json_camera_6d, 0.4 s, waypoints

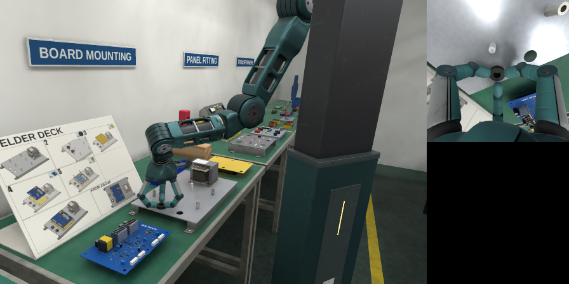R -158 193 893, -6 96 27, 10 27 -96, 28, tips 0 -23 136, 18 11 136, -19 11 136. Base. Camera 1270, 6 -96 -27
{"arm": {"position": [-0.158, 0.193, 0.893], "rotation": [0.993, 0.028, 0.111, 0.099, 0.273, -0.957], "gripper": 0.028, "thumb": [0.000, -0.023, 0.136], "index": [0.018, 0.011, 0.136], "middle": [-0.019, 0.011, 0.136]}, "base": [0.000, 0.000, 0.000]}

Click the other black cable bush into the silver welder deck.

{"arm": {"position": [-0.155, 0.142, 0.910], "rotation": [0.993, 0.027, 0.111, 0.099, 0.274, -0.957], "gripper": 0.040, "thumb": [0.000, -0.029, 0.137], "index": [0.024, 0.014, 0.136], "middle": [-0.025, 0.014, 0.137]}, "base": [0.000, 0.000, 0.000]}
